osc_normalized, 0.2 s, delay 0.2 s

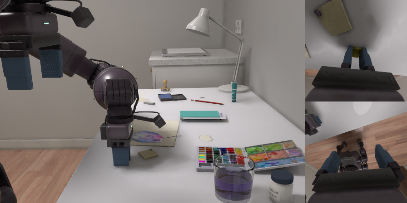R 586 -174 921, 0 0 -100, 0 -100 0, 94. L 662 47 666, 0 -2 -100, 11 -99 2, 21. Camera 863 -645 1005, -16 95 -26, 99 16 -3

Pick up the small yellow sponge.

[0.000, 0.000, 0.000, 0.000, 0.000, 0.000, -1.00, 0.048, 0.033, 0.167, 0.001, -0.001, -0.014, 0.55]
